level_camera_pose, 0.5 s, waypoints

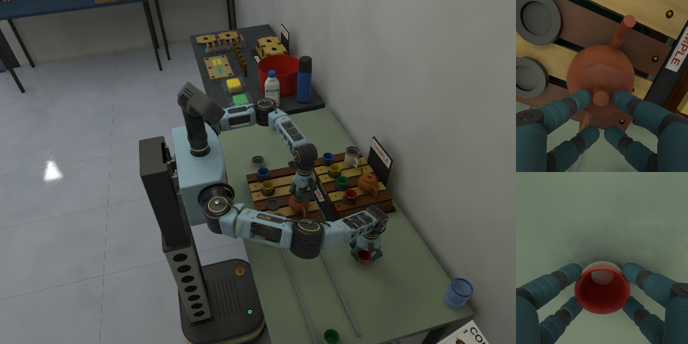R 349 1195 765, 0 100 0, 100 0 -6, 35, tips 18 -25 131, 19 26 131, -19 27 131, -19 -26 131. L 133 1084 975, 0 100 0, 83 0 56, 18, tips 18 17 131, 19 -18 131, -19 -10 129, -19 10 129. Base. Camera 2072, -3 70 72, 100 4 0
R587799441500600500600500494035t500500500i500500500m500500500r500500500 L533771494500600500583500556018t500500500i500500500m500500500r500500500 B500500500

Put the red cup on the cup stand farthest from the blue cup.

R583790444500600500600500494020t500502499i500496499m500495498r500505498 L531766504501600500583500556044t500513500i500487500m500480502r500520502
